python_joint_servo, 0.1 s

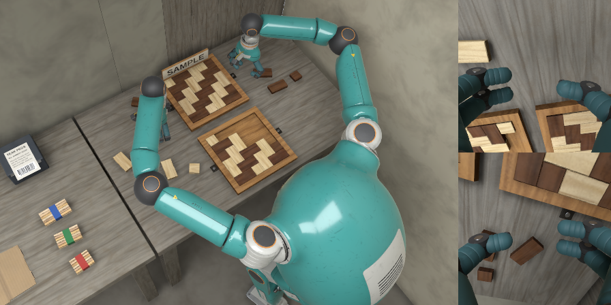R joints 124 72 -80 87 104 -94 36, 574 -248 97, 0 0 -100, 99 13 0, 44, tips 0 -31 130, 12 30 131, -12 30 131. L joints 122 51 -72 73 -83 98 23, 612 132 87, 0 0 -100, 89 -45 0, 44, tips 0 31 130, 12 -30 131, -12 -30 131. Torso joints 343. Base. Camera -52 590 1423, 29 -37 -88, -72 -69 5
right.servo_j([2.169, 1.253, -1.404, 1.526, 1.809, -1.636, 0.636])
right.gripper.move(0.044)
right.move_thumb(0.000, -0.031, 0.130)
right.move_index(0.012, 0.030, 0.131)
right.move_middle(-0.012, 0.030, 0.131)
left.servo_j([2.126, 0.889, -1.262, 1.266, -1.454, 1.714, 0.400])
left.gripper.move(0.044)
left.move_thumb(0.000, 0.031, 0.130)
left.move_index(0.012, -0.030, 0.131)
left.move_middle(-0.012, -0.030, 0.131)
torso.move(0.343)
base.move(0.000, 0.000, 0.000)

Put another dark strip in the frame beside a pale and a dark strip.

left.servo_j([2.141, 0.858, -1.269, 1.087, -1.472, 1.732, 0.228])
